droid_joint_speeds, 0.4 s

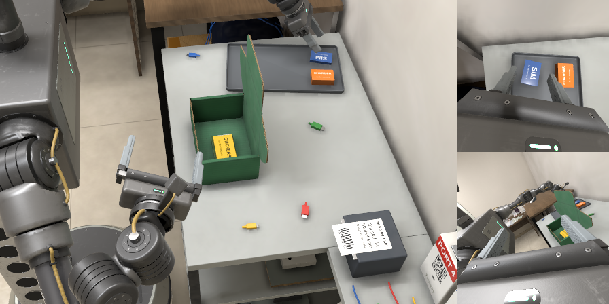R joints 19 56 45 139 -62 47 -58, 323 -284 372, 22 97 -7, 93 -23 -27, 110. L joints 86 31 -90 51 -48 0 -91, 803 318 71, 58 -22 -79, -35 -94 1, 63. Torso joints 738. Base. Camera 326 -899 1120, 11 62 -78, 99 -16 1

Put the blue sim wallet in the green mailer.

[0.00, 0.00, 0.01, 0.01, 0.00, 0.00, 0.01, 0.00, -0.12, -0.20, -0.06, -0.37, 0.15, 0.10, -0.10, 0.42, 0.000, 0.000, 0.000, 0.000]
